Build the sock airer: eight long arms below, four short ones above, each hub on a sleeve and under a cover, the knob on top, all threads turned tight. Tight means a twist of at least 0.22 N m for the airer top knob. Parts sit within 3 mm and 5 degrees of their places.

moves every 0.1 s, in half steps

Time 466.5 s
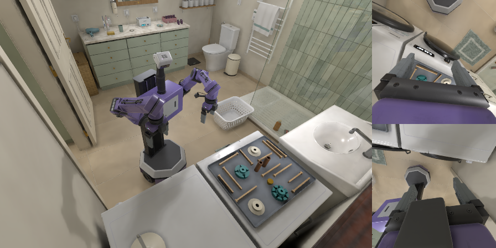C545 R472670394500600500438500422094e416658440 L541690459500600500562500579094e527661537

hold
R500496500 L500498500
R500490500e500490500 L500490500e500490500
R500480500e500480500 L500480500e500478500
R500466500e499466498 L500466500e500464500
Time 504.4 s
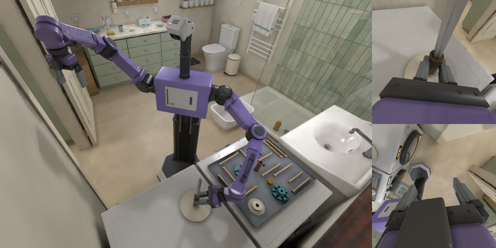C545 R381611421500600500403500522094e398598491 L521733347415553505506500600038e603679416

hold
hold
L502498499
L511492499
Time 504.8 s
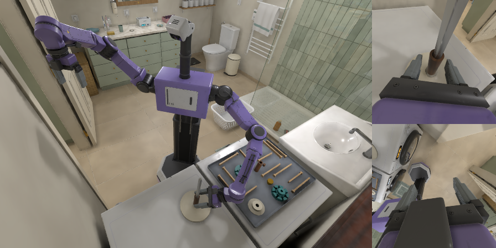C545 R381611421500600500403500522094e398598491 L521733347415553505506500600058e603679416

L521484498
L539474498
L551464499500502500504e525486514
L563462509500508496500e528484515
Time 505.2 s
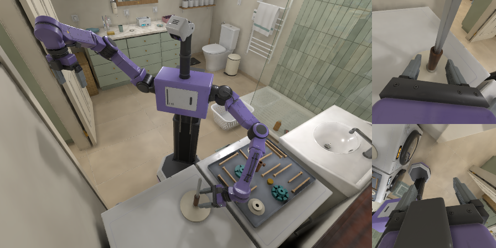C545 R381611421500600500403500522094e398598491 L527729347415553505507501600062e605677418

L569462521498518492500
L585468544497534486500
L602472565496550479500
L624478585495568476500
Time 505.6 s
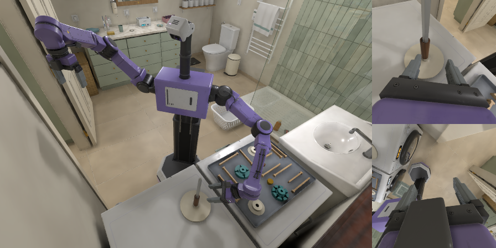C545 R381611421500600500403500522094e399599491 L540724354422559519524501597062e610673420

L641484597492580475500
L652488605488588477500e527472518
L658492604486592478500e530478528
L661496602486596480500
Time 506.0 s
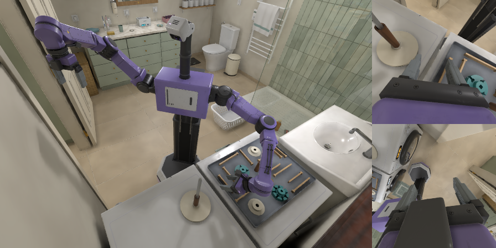C545 R381611421500600500403500522094e399599491 L563722369445570545564502577062e615668423

L664498599487596484500
L663500592489596488500
L660502585491592491500
L644502573493584495500
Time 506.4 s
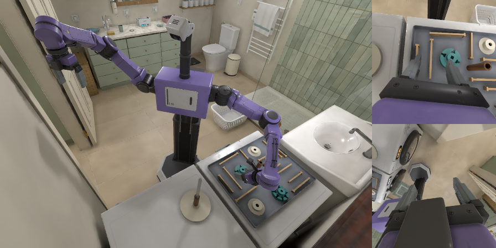C545 R381611421500600500403500522094e398598491 L588722383476577559593501537062e621664430

L624502559496570497500
L591502543499554498500
L564502528499538498500
L536502518
